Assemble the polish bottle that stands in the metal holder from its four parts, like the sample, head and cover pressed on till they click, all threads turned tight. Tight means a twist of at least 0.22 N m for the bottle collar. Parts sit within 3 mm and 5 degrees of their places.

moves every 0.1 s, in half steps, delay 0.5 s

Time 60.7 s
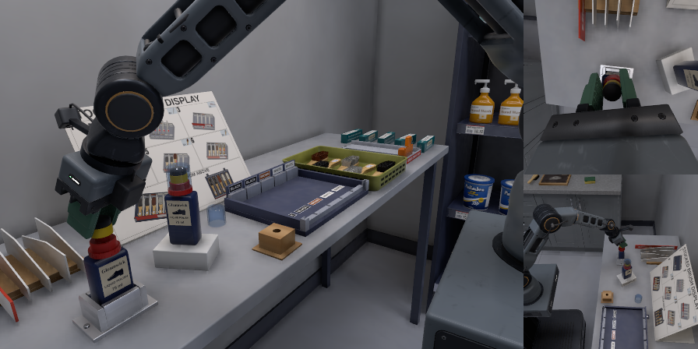C517 R440552362454586522543500590028e535464348

R501518498
R501520498
R501522498
R501524498
hold
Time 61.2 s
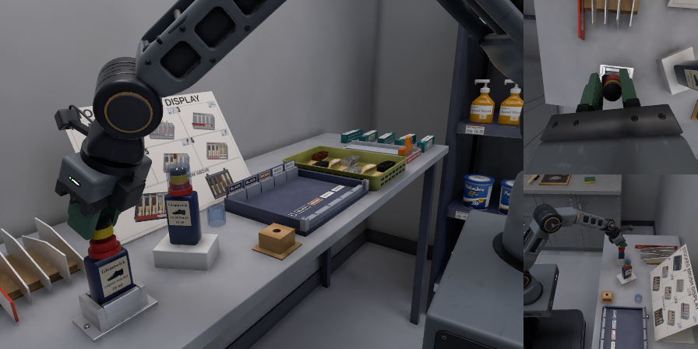C517 R440552362453586522543500590028e535465348

hold
R501510498498500499534
R501504498
R501502498
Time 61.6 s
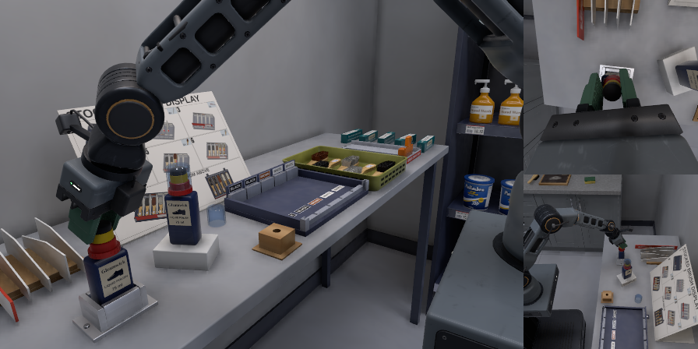C517 R440554362453586522543500590028e534465348

hold
R500500500
R500496500
R502494501
R503492499
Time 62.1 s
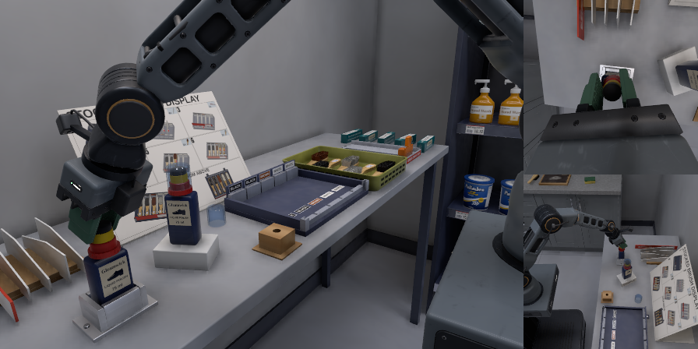C517 R440554362453586522543500590028e534465348

R507480498
R515466499
R538450512502506501500
R560442528504514500500
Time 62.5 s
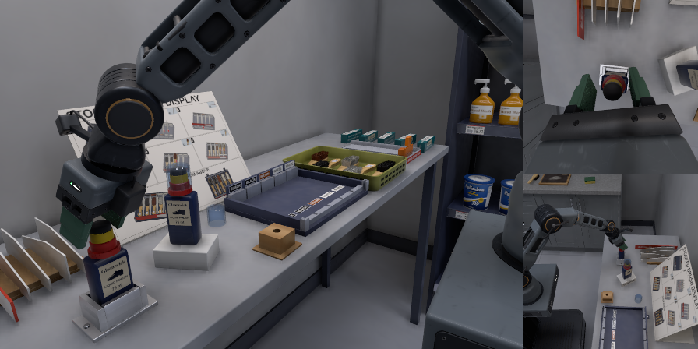C517 R440554361453586521543500590057e534465348

R574444547504518500500
R579454563504520501500
R580466578504524501500
R577476586504526501500
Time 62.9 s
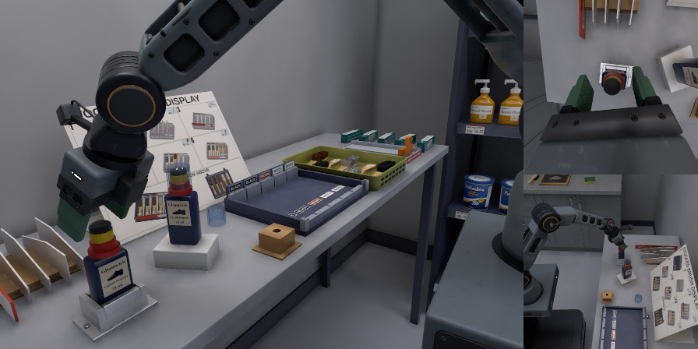C517 R441550361453586521543501591062e537462348

R573488591504526501500
R570498594504526501500
R564508598504526501500
R559518601504526501500
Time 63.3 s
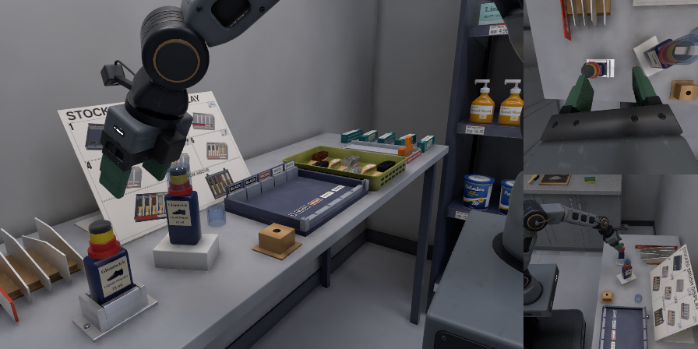C517 R456538370455585529553499585062e551453349

R550530602503526503500
R541542598503524503500
R527558595501520503500
R514570588501518503500
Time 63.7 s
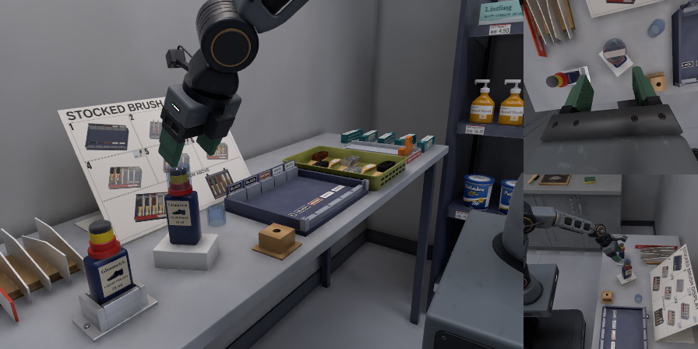C517 R471535389460583539567498574062e560448353

R498582576501516503500
R482588561501514503500
R468590541501510503500
R463582525
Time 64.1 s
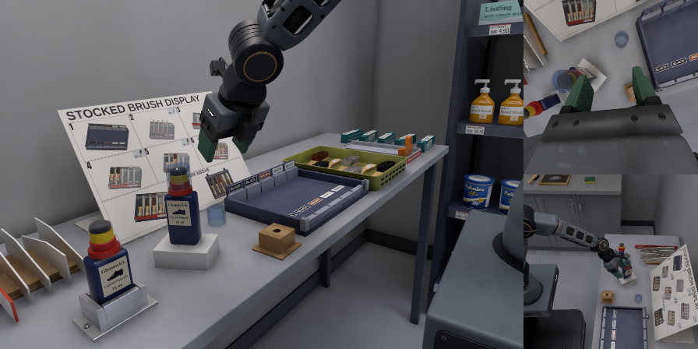C517 R482541410466582547580498560062e560449359

R469560510500502500500
R480538503
R489520500
hold
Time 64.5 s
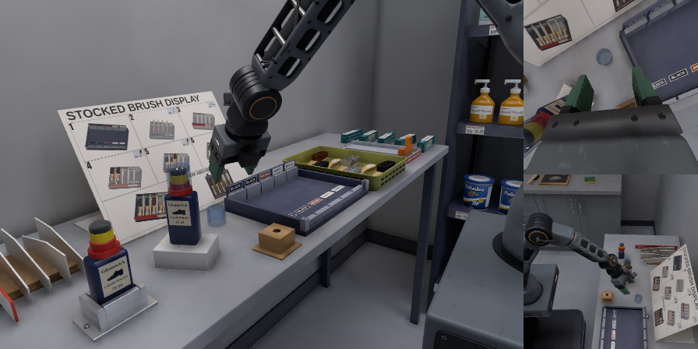C517 R482557426471581550586499551062e549458370

R500502500
hold
hold
hold
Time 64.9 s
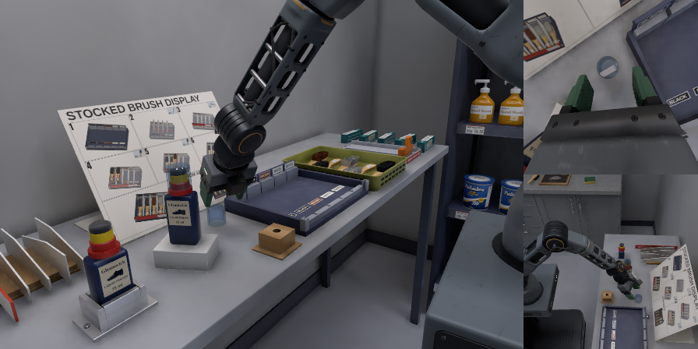C517 R476571429472581551588500548062e540468375

hold
R496508505500500500494
R491516512
R485526522
R481534529
R481540529
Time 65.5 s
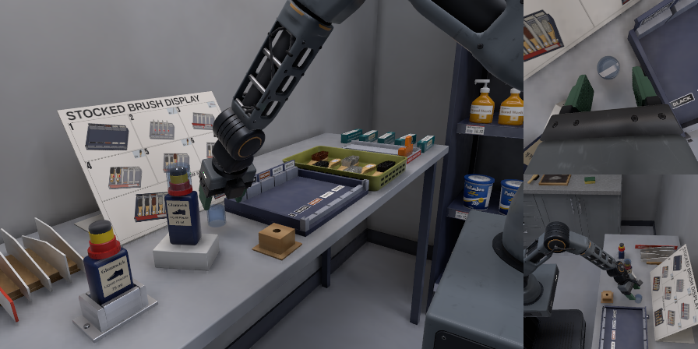C517 R475572429472581551588500548062e539469375

R485538522
R493530514
R498520506
R499508502
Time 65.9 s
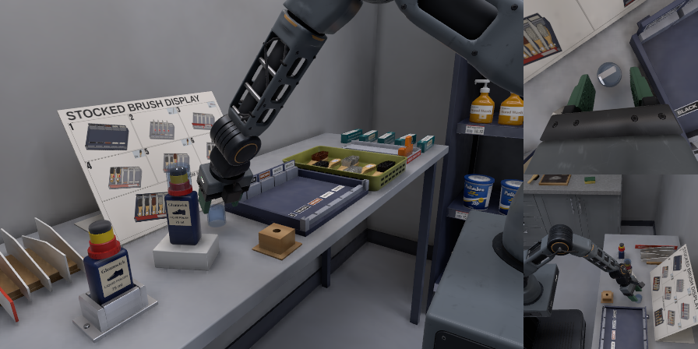C517 R473576433472581551588500548056e537472377

hold
R500500500
hold
R500500500500500500473
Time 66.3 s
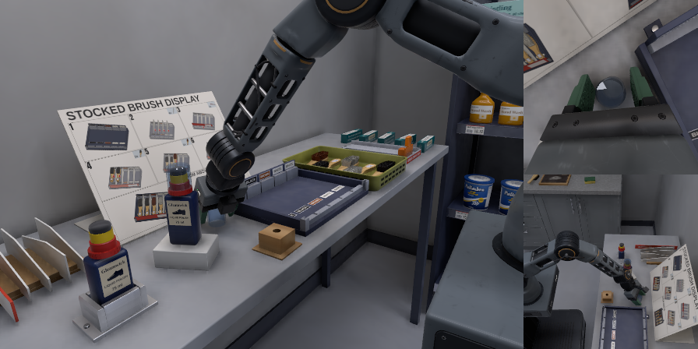C517 R470583437472581551588500548056e533480381

R500500500
hold
hold
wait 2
R500500500
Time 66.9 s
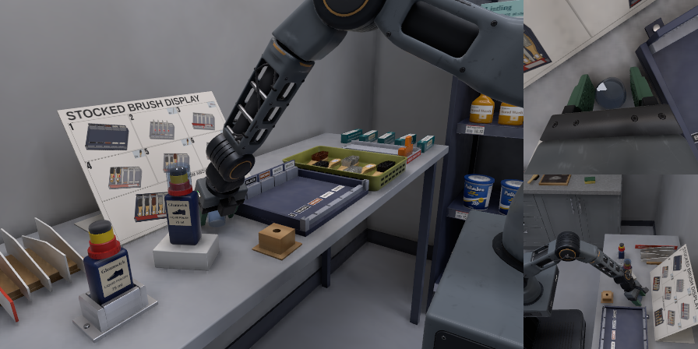C517 R470584437472581551588500548056e533481381

R500486500
R500466500500498500500
R499438497500494500500
R498416493500492500500
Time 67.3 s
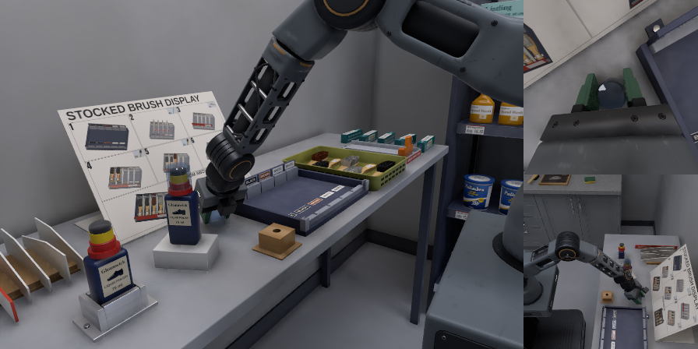C517 R470584437472581551588500548038e533481381

R497402486500490500500
R495398479500486500500
R490398471500484500500
R487402459498482499500
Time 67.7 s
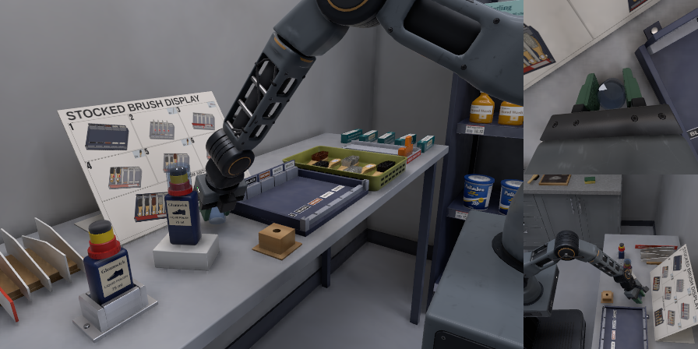C517 R470580437472581551587500549037e534478381

R484410445498480499500
R480420433500480500500
R476434421500480500500
R474450409500478500500
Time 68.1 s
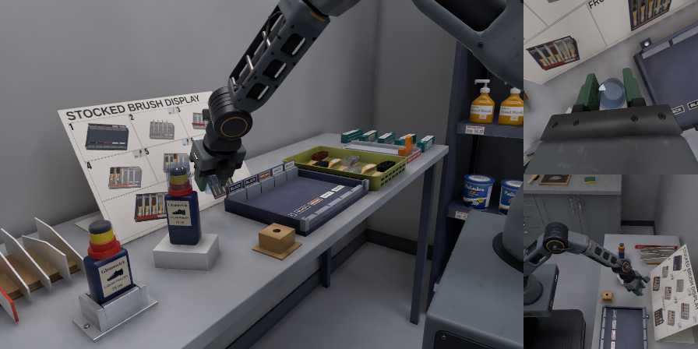C517 R469561434468581549583500556037e542467375

R472466402500478500500
R472480398498478499500
R470492395498480499500
R470502395500480500500
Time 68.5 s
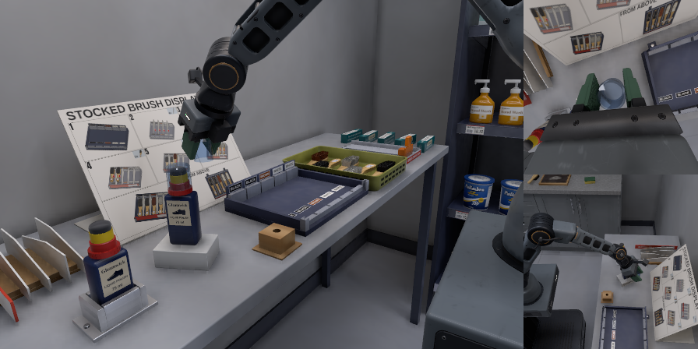C517 R466541423461581544575500566037e550457367

R470512395500480500500
R470520397500482500500
R472528398500482500500
R473530400500484500500
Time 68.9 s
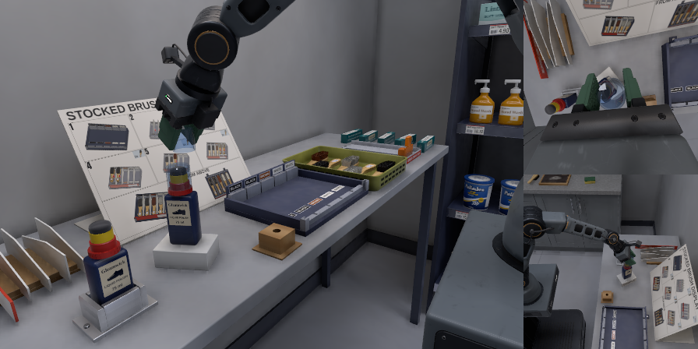C517 R461533403455581537563500577037e554452359

R475532412498488499500
R478534426498490499500
R485528448
R492520469499496502500
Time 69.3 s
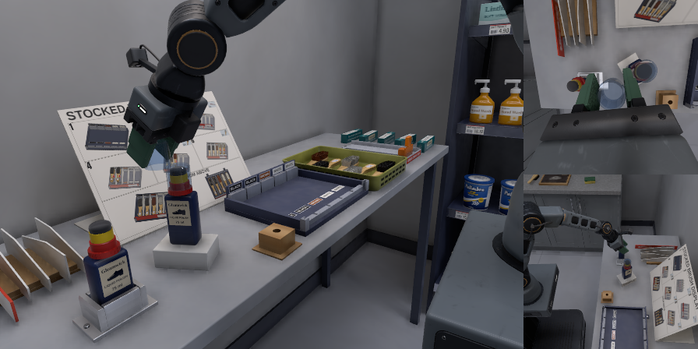C517 R455535380450581531552499585037e552452352

R498512489
hold
hold
hold
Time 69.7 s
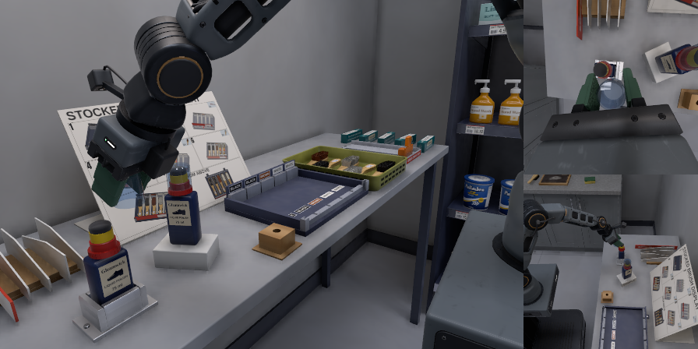C517 R450542361448581526544499590037e547455347

R499500502
hold
hold
hold
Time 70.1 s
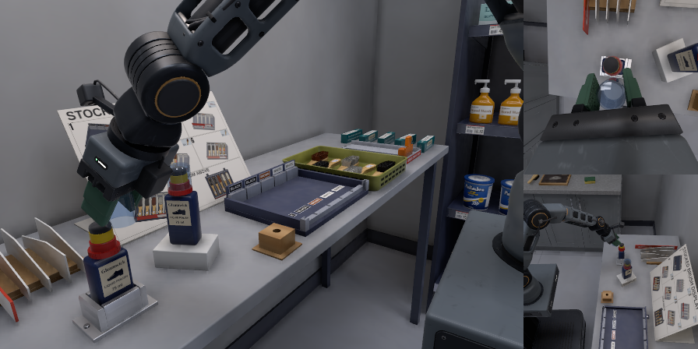C517 R449545357447581524542500591037e545456345

R493500506
R483500511
R475500514
R471500515
R472502513
R474506512
R482508508
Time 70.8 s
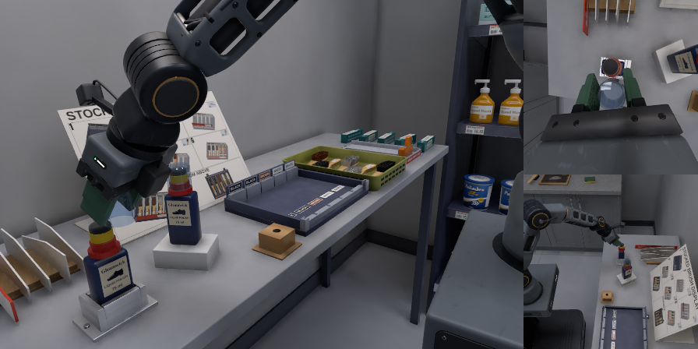C517 R448545358447581525542500591037e545456345

R492510505
R497514503501500503500
R499518502502500505500
R500518500505502508500
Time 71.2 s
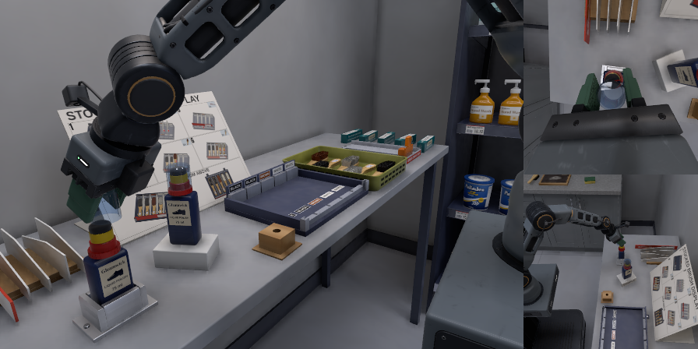C517 R442545361447581525542500591037e541459347

R503516499508500514500
R503512499507500515500
R503510499506500513500
R503506499504500508500
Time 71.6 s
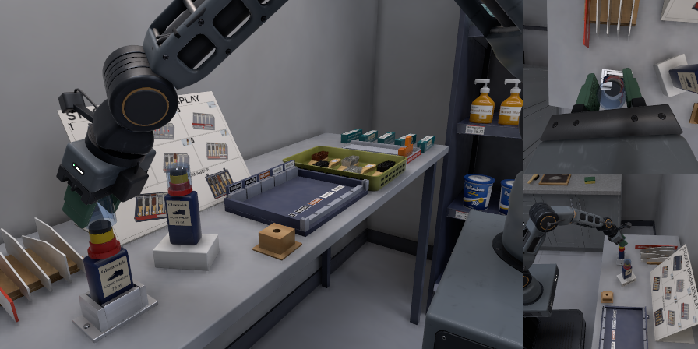C517 R440548362446580525542500591038e538462347

R501506498
R497504501
hold
R497502501
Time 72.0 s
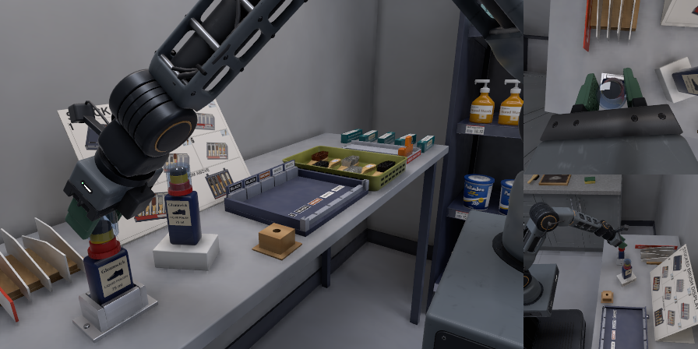C517 R440551362439574529542500591039e538462347

hold
hold
R499498502
R499500502
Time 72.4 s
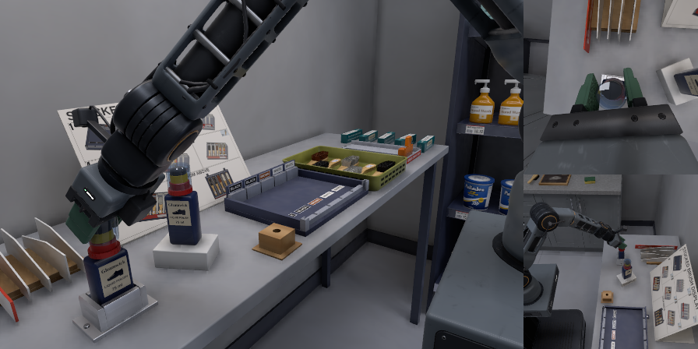C517 R440552362438572529542500591039e537462346

R499504502497500497500
R499506502495500490500
R499506502495500485500
R500508500493500485500
R501506498492500486500
